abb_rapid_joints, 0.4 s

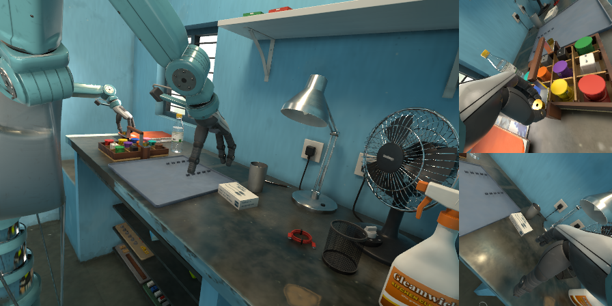R joints 23 146 -57 127 -1 15 118, 302 -500 206, 0 0 -100, 100 0 0, 96, tips 15 -12 123, 21 106 124, 4 106 125. L joints 75 52 -67 63 106 -67 -56, 577 353 87, 0 0 -100, -53 85 0, 19, tips 15 -30 124, 21 -65 125, 4 -64 125. Torso joints 331. Base. Camera -102 -837 376, 79 56 -25, 60 -79 13
T_ROB_R: MoveAbsJ [23.4,146.4,-56.7,126.7,-0.8,14.9,118.0], vmax, fine, tool0;
T_ROB_R: g_MoveTo 96.0;
T_ROB_R: Set_thumb [15.0,-11.9,123.1];
T_ROB_R: Set_index [21.2,105.6,124.3];
T_ROB_R: Set_middle [4.1,106.2,125.3];
T_ROB_L: MoveAbsJ [75.3,52.3,-66.5,63.1,105.9,-67.2,-56.2], vmax, fine, tool0;
T_ROB_L: g_MoveTo 19.3;
T_ROB_L: Set_thumb [14.5,-30.3,123.9];
T_ROB_L: Set_index [21.1,-65.1,125.1];
T_ROB_L: Set_middle [4.0,-64.1,124.7];
Set_torso [331.0];
Set_base [0.0,0.0,0.0];

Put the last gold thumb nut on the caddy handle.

T_ROB_R: MoveAbsJ [23.5,146.4,-56.7,126.7,-0.8,14.9,117.9], vmax, fine, tool0;
T_ROB_L: MoveAbsJ [74.1,56.5,-67.8,72.4,100.4,-59.4,-40.0], vmax, fine, tool0;
T_ROB_L: g_MoveTo 5.4;
T_ROB_L: Set_thumb [14.5,-31.3,123.9];
T_ROB_L: Set_index [21.1,-64.1,125.1];
T_ROB_L: Set_middle [4.5,-62.2,123.9];
Set_base [0.1,-0.1,0.0];
